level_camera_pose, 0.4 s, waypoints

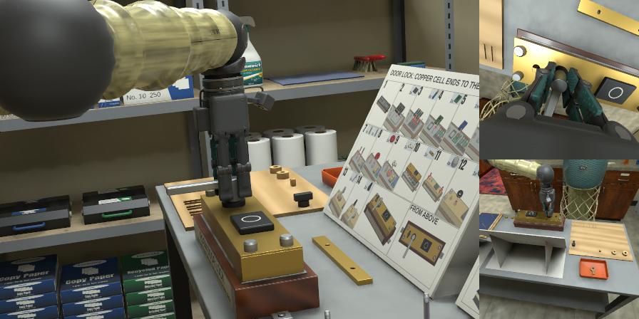R -34 266 1050, 0 100 1, 22 0 -97, 23. Camera 381, -2 21 98, 100 8 0
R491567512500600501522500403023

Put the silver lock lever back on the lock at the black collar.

R491567512500600500522500403000
